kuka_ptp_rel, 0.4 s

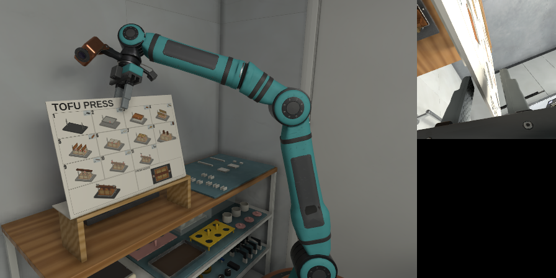R joints -45 8 65 27 101 -45, 458 536 401, -27 37 -89, -96 -15 23, 36. Base. Camera -340 890 489, 73 -65 -22, -66 -75 1

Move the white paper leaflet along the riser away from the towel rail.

PTP_REL {A1 2.03, A2 0.38, A3 -6.62, A4 0.96, A5 3.07, A6 -0.42}
